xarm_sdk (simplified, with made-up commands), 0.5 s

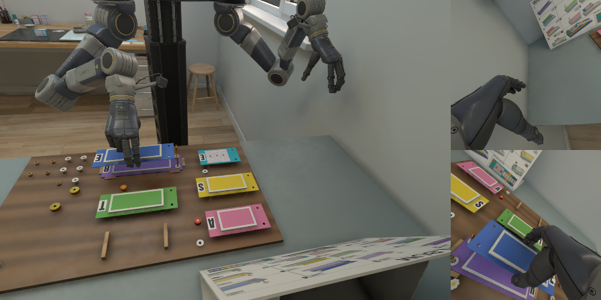R 460 -264 889, 1 0 -100, 97 -26 1, 69, tips 15 2 124, 24 86 126, 6 86 126, -10 41 62, -21 40 55. L 495 337 1033, 4 1 -100, -99 -10 -4, 96, tips 15 12 123, 21 -106 124, 4 -106 125, -13 -107 122, -28 -104 102. Base. Camera 1000 -305 1311, -67 41 -62, 47 88 8
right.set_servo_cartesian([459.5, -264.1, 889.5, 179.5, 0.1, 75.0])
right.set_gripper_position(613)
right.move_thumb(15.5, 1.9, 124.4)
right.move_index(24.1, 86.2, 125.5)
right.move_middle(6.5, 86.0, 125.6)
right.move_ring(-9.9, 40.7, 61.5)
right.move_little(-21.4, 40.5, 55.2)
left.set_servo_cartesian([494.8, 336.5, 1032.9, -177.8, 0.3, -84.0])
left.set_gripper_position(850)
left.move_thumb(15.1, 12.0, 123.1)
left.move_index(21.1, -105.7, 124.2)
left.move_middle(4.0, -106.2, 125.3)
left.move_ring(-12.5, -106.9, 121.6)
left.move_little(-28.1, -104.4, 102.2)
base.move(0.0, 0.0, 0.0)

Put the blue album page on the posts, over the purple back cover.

right.set_servo_cartesian([428.4, -257.2, 888.7, 180.0, 0.2, 75.0])
right.set_gripper_position(484)
right.move_thumb(15.4, 5.4, 124.7)
right.move_index(24.0, 84.6, 125.6)
right.move_middle(6.5, 84.0, 125.4)
right.move_ring(-10.0, 40.0, 61.9)
right.move_little(-21.1, 40.4, 55.1)
left.set_servo_cartesian([494.8, 336.6, 1032.6, -177.8, 0.3, -84.0])
left.move_thumb(15.0, 12.0, 123.1)
base.move(0.1, 0.2, 0.0)
